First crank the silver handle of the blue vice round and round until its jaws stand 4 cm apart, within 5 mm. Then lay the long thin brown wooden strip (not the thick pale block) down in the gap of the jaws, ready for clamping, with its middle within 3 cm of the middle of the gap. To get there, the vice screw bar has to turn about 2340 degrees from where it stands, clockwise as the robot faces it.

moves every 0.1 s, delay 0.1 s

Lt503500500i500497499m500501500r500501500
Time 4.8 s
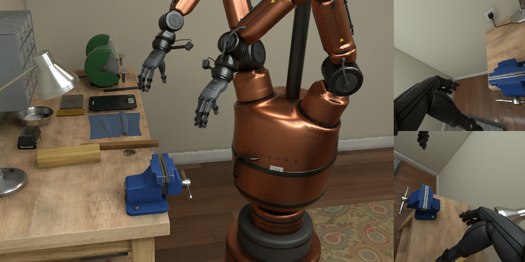C526 R467632600500600500445501416081t513490603i518589604m503590605r489590602e525542664 L511636544501600500554500584081t513510603i518411604m503411605r489410602e586544573

Lt515492501i501494498m500512501r500508501
Lt515484502i502495498m500513501r499513503
Lt512471502i502495498m499511502r497513502
Lt508470499i502495497m499513499r497513501
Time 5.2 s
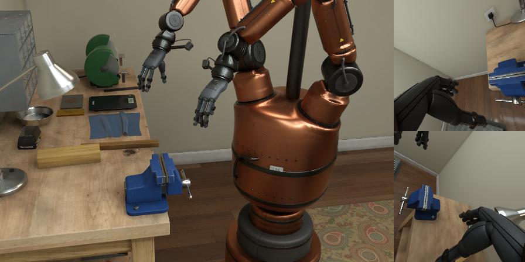C526 R467632600500600500445501416081t513490603i518589604m503590605r489590602e525542664 L511636544501600500554500584073t526499605i519406602m503422606r489420604e586544573

Lt506468494i501495497m500513498r499513500
Lt504469490i501495497m501513498r501513499
Lt502471486m501512497r501513498
Lt500474482i500495497m501512496r501512498
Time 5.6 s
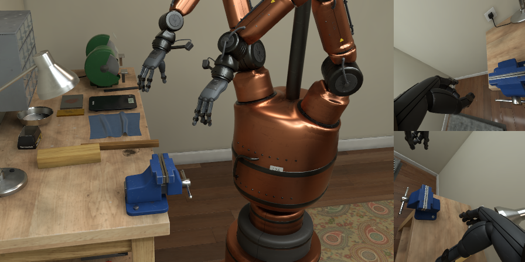C526 R467632600500600500445501416081t513490603i518589604m503590605r489590602e525542664 L511636544501600500554500584027t533460599i520404601m503437605r487436604e586544573

Lt498477480i500495497m500512495r501512497
Lt497483482i500495497m500511495r502512496
Lt497490488i501495497m500510494r502511495
Lt500496493i501495497m501510494r502511495
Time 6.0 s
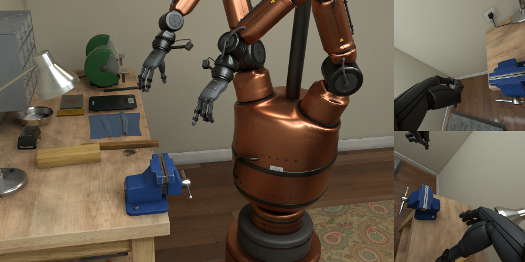C526 R467632600500600501445501416081t513490603i518589604m503590605r489590602e525542664 L511636544501600500554500584000t533432576i520401600m504452599r489452600e586544573

Lt503499496i500495497m501509493r501510494
Lt503500498i500495497m500509493r501510493e498499506
Lt503500498i500495497m500508492r501509493e495499516
Lt503499499i501495497m500508492r501509492e493499523
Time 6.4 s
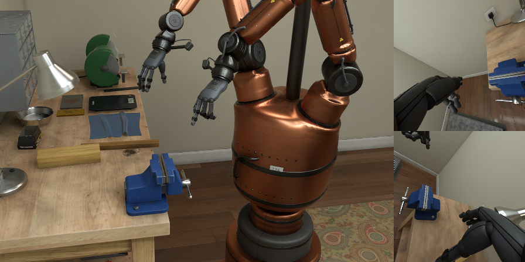C526 R467633600500600501445501416081t513490603i518589604m503590605r489590602e525542664 L511636544501600500554499584000t535430571i521396597m504465589r491466591e586543577

Lt503499498i501495496m500507491r501508492e492499524
Lt503499497i501495496m500506491r501507491e492500523
Lt501501499m500505491r501507491e492501522
Lt497502503i500495497m500505491r501506491e493502521
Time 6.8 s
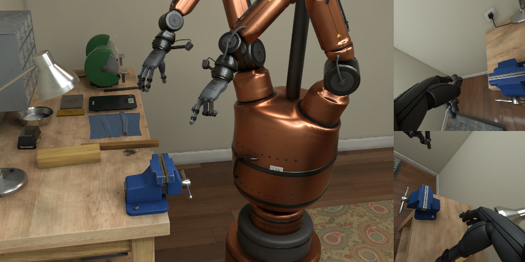C526 R467633600500600501445501416081t513490603i518589604m503590605r489590602e525542664 L511636544501600500554499584000t538429568i521393594m504473578r492475581e583543584

Lt497501502i500495496m500503491r501505491e493503520
Lt498500502i500496496r501503493e493504519
L500499500t497500501i500496496m500500495r500501495e493504518
Li500496496m500499496r500500496e493504516
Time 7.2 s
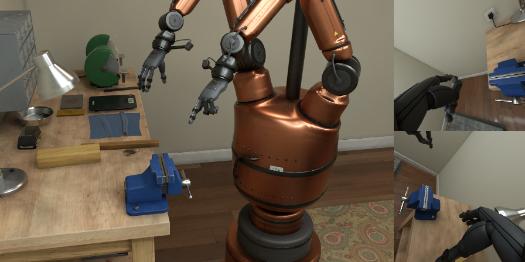C526 R467633600500600501445501416081t513490603i518589604m503590605r489590602e525542664 L511636544501600500554499584000t535430571i521388591m504476568r493481570e580545595

L500499500499500500500t497500501m500499496r500499496e494504515
Li501496496m500498497r500499496e494505515
Li501496496m500498497r500499496e494505514
Li501496496m500498497r500499497e494505513
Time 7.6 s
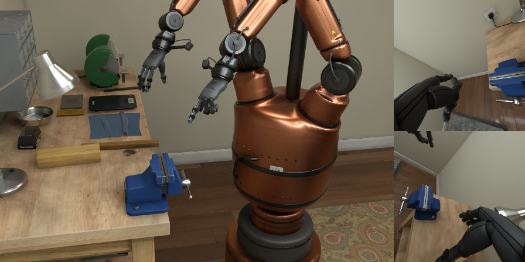C526 R467633600500600501445501416081t513490603i518589604m503590605r489590602e525542664 L511636544501600500554500584000t532430572i522385588m504474563r493480565e577547602

Li500496496m500498497r500499497e494506512
L501504502499502501500i500496496m500498497r500499497
L502510505498506503500i500496495m500498497r500498497
L504516507497509505500m500498497r500498497
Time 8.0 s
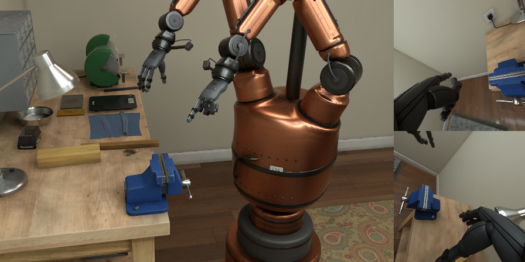C526 R467633600501600501445501416081t513490603i518589604m503590605r489590602e525542664 L511637545500600499556501583000t532430572i522381583m504472560r493478561e576548605

L505521510496512507500i501497496m500498497r500498497
L504524512496514508500m500498498r499498497
L504525513496514508500m500497497r499498497
L505525513496514508500r500498497
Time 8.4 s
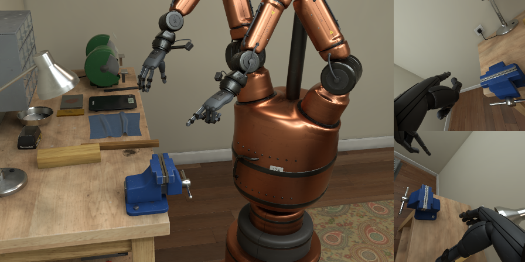C526 R467632600500600500445501416081t513490603i518589604m503590605r489590602e525542664 L513647549488599494570512570000t532430572i523379581m504469556r493476557e576548603

L505525512495514508500m500498498r500498497e481512496
L505526512495514508500r500498497e475517497
L504526512496515509500r500498497e472522494
L503528511496515509500r500498498e468529491
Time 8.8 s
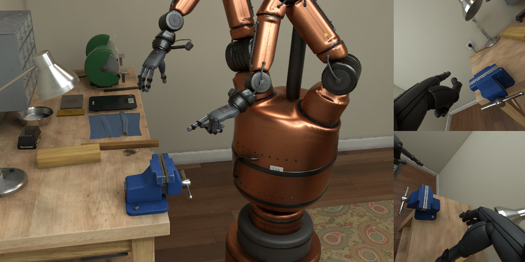C526 R467632600500600500445501416081t513490603i518589604m503590605r489590602e525542664 L515658554475596491581526553000t532430572i523379581m504467554r492473553e568553602

L503531510496514508500r499497498e464536490
L502534509495514508500r499497498e462545488
L500537507495514509500r499497498e462553486
L498541505496514509500e465561483
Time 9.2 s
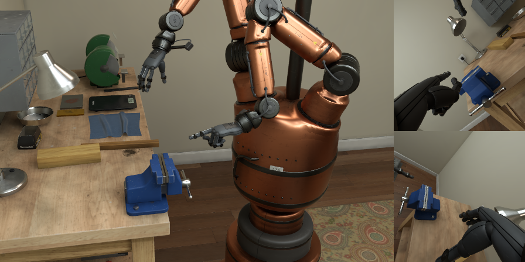C526 R467633600500600500445501416081t513490603i518589604m503590605r489590602e525542664 L516673558461592492586539532000t532430572i523378580m504467554r492469550e552569598

L497544505496515508500e471565481
L497546504496514508500e478566481
L496546502496512508500e485565484
L496539501497510507500e492555488
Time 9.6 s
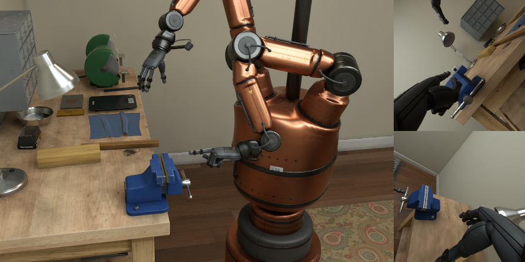C526 R467633600500600501445501416081t513490603i518589604m503590605r489590602e525542664 L514692560449586496585551511000t532430572i523378580m504467554r491468549e539597591

L497528500498508505500
L498515500
L500505500i500499499
L500500500499500500500
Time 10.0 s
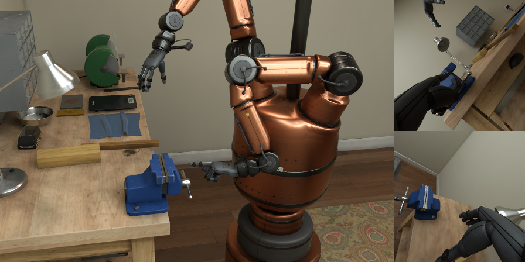C526 R467633600500600501445501416081t513490603i518589604m503590605r489590602e525542664 L512703560444583499583556502000t532430572i523378580m504467554r491468549e537615587

hold
L500500500
L495501501500501500500
L487503502500502499500
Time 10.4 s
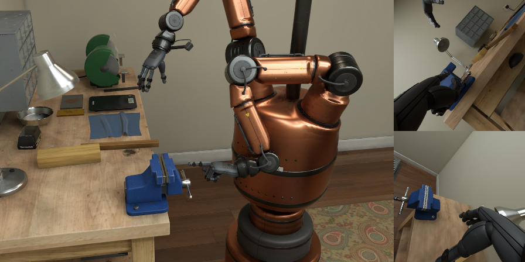C526 R467633600500600501445501416081t513490603i518589604m503590605r489590602e525542664 L512703560444583499583556501000t532430572i523377579m504467554r491468549e537615587

L483506504500502498500
L483511505500502498500
L489516506500502498500
L495520506500502497500e500515504
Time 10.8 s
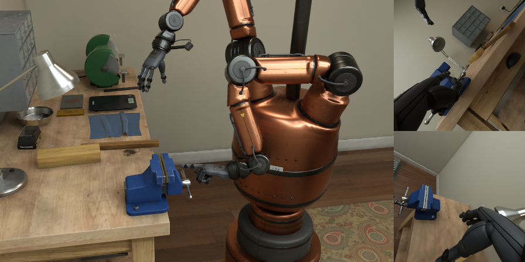C526 R467633600500600501445501416081t513490603i518589604m503590605r489590602e525542664 L505708563446584501584554498000t532430572i523377579m504467554r491468549e536616588

L499527501500501496500e501521500
L502533495500499495500e502525494
L507534485501495494500i499502502e503519482
L509531475501492494500i495505507e505515471
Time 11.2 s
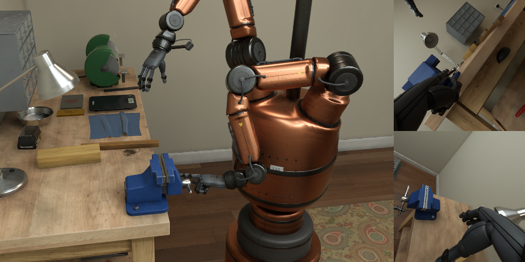C526 R468633600500600500445501416081t513490603i518589604m503590605r489590602e525542664 L505719562450587501586550498000t532430572i527373573m504467554r491468549e537623588

L511519466500490496500i490506509
L513507462500489498500i490504507
L512493463501488500500i490501501
R501499500 L510479467501489502500i491497497
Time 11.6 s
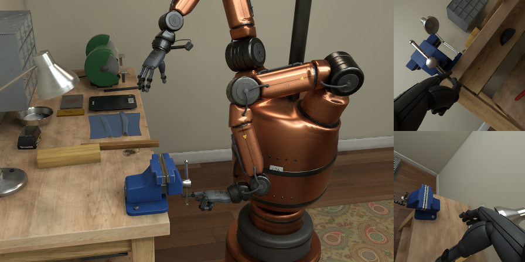C526 R467633600500600500445501416081t513490603i518589604m503590605r489590602e525542664 L509725549454588494588547509000t532430572i528380583m504467554r491468549e538628578

L508468475500492504500i491496495
L505461484500495506500i491496495e499473495
L501458497500498507500i491496495e498474502
L496459509500502507500i491494493e498473508
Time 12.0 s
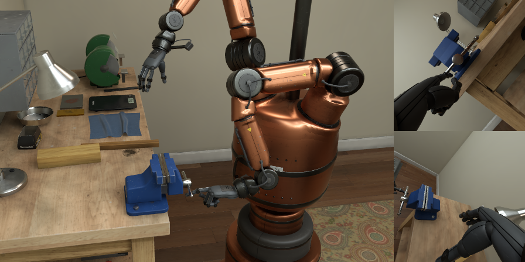C526 R467632600500600501445501416081t513490603i518589604m503590605r489590602e525542664 L512711541449586489584552516000t532430572i519385587m504467554r491468549e538617574

L492466521500506506500i496492491
R500500500 L490476530500508505500i503492491
L489489535500510503500i510494493
L488502537500511501500i510496495
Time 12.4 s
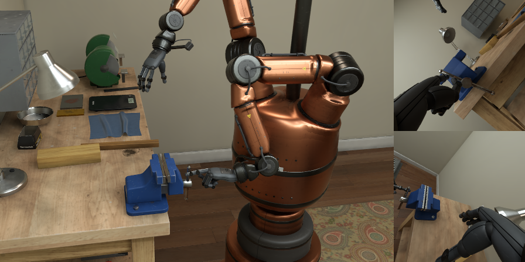C526 R467632600500600501445501416081t513490603i518589604m503590605r489590602e525542664 L509701552444582495582557507000t532430572i512380581m504467554r491468549e537611580

R500500501 L490515534500510498500i510497496e497511518
L492526527499508496500e497518516
L496534516499505494500i509502503e499524509
L500538505499502493500i509504506e500525503
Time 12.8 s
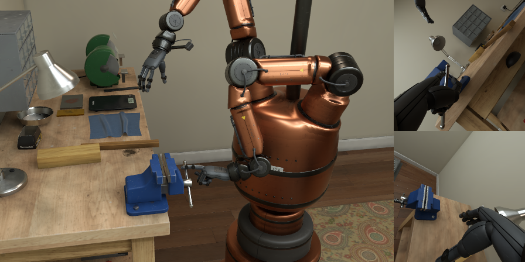C526 R467632600500600500445501416081t513490603i518589604m503590605r489590602e525542664 L506711563447585501585553499000t532430572i519374572m504467554r491468549e537618585

L504538492499499493500i509503506e502526495
R499500500 L507534481500495493500i509504505
L510524472500492495500i503504506e505511477
L512513465500489497500i492505509e507505468
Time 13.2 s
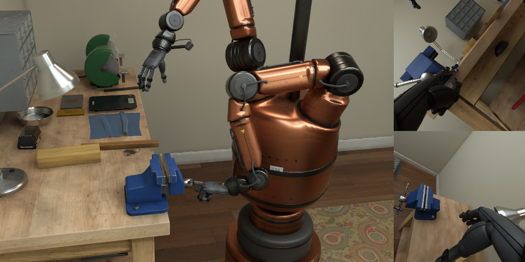C526 R467632600500600500445501416081t513490603i518589604m503590605r489590602e525542664 L509724556453588498588547503000t532430572i536375572m504467554r491468549e538627579

L512499463500488499500i490505509e506495471
L512485463501489501500i489506510e504488479
R501499499 L510473470501491503500i489507510e502479485
L507464478500493506500i490504506e501474489
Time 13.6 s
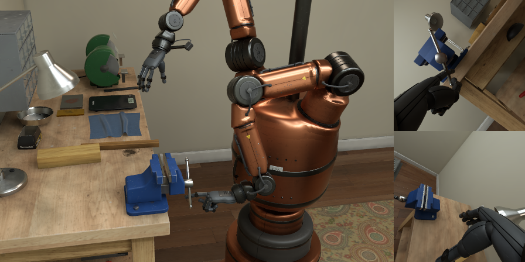C526 R467632600500600500445501416081t513490603i518589604m503590605r489590602e525542664 L512722544453588492587547513000t532430572i536385585m504467554r491468549e539625572

L502460491500496507500i491497498e499473496
L498458503500500507500i492490492
R500500500 L494462516500504507500i492489491
L490469526500507506500i492489491
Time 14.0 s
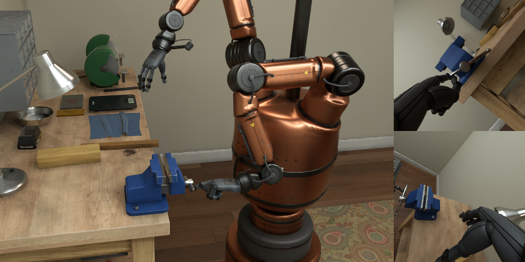C526 R467632600500600501445501416081t513490603i518589604m503590605r489590602e525542664 L513707543448585490583553514000t532430572i524395595m504467554r491468549e539615570

L488481533500509504500i492489491
L487494537500511502500i498490492
L488509536500511499500i510490492e495507522
L490522532500510497500i510491493
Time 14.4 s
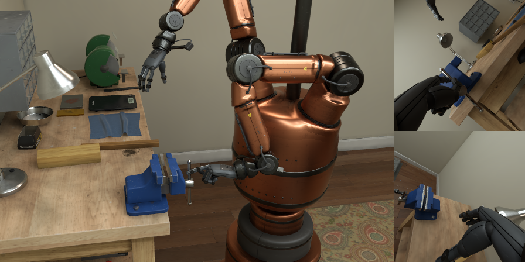C526 R468632600500600501445501416081t513490603i518589604m503590605r489590602e525542664 L509703557444583498583556503000t532430572i508385585m504467554r491468549e537611579

L493532523500507495500i510492492
L497538512499504494500i510495495
L501538498499500493500i510498497
L505536487500497493500i509503505e502523496
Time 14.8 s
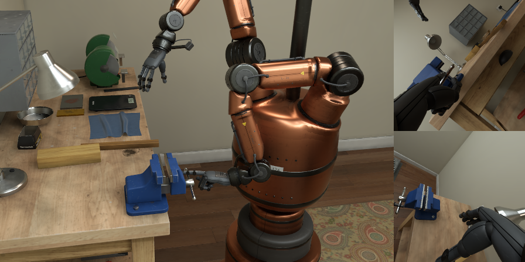C526 R468632600500600500445501416081t513490603i518589604m503590605r489590602e525542664 L508715563448585501585552499000t532430572i516372570m504467554r491468549e537619580

L508529476500493493500i509508512
R499500500 L511520468500491494500i508508511
L512507464500490497500i501508511
L512493464500489499500i489507510
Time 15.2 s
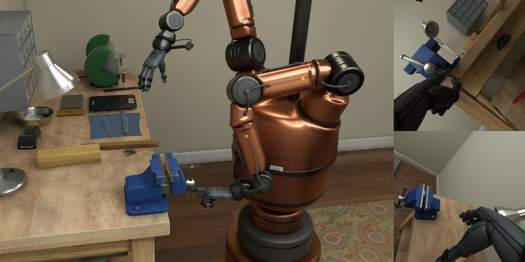C526 R467632601500600500445501416081t513490603i518589604m503590605r489590602e525542664 L511725553453588496588547506000t532430572i535378577m504467554r491468549e538627576

L511480468500490501500i490502505
L509469474500491504500i491495496e501479490
L504462486500495506500i491495496e499474497
L499458498500499507500i491495496e500471501
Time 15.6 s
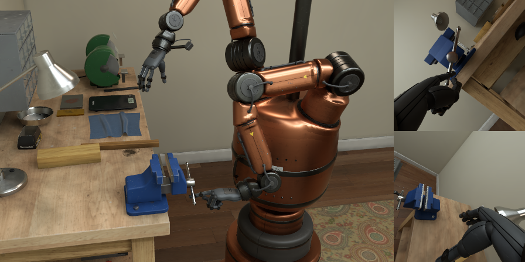C526 R467632600500600500445501416081t513490603i518589604m503590605r489590602e525542664 L515716542451587490585550516000t532430572i532387589m504467554r491468549e539622570

L495460510500502507500i491495495e498473507
L492465522500505506500i491495495
R500500500 L490476531500508505500i492495494
L488489536500511503500i496491492
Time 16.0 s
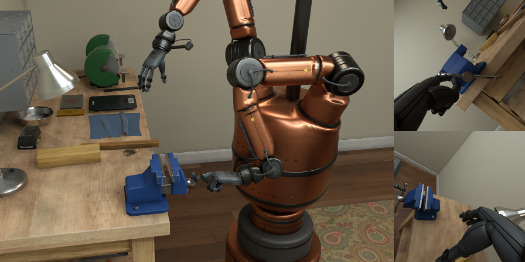C526 R467632600500600501445501416081t513490603i518589604m503590605r489590602e525542664 L513703547445583492582555511000t532430572i516392593m504467554r491468549e538612573

L488503536500511500500i506490492
L489516534500510498500i510490492
L491527527500508496500i510490491e497520514
L495535518499506494500i510491490e498525512
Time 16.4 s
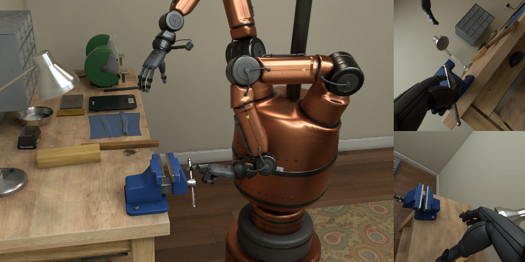C526 R467632600500600501445501416081t513490603i518589604m503590605r489590602e525542664 L510706561445583500583555501000t532430572i510380580m504467554r491468549e537612580

L500538504499502493500i510495494e500527504
L504538492499499493500i509502504
R500500500 L506531485499496494500i509507512
L507522481500495495500i509508512
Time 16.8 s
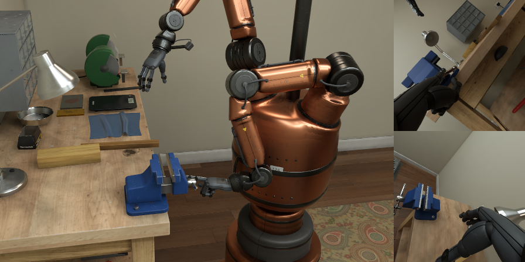C526 R467632600500600500445501416081t513490603i518589604m503590605r489590602e525542664 L510721561450587500587550500000t532430572i524370566m504467554r491468549e537623581

L505513485500496496500i506508512
Li498508511
L501501498i489507510
Li490508510
